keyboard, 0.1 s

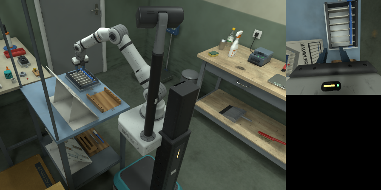R -415 887 1439, -16 97 20, 76 -1 65, 40. Base. Camera 1071, 4 60 80, 100 -7 0

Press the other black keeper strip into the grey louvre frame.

esc
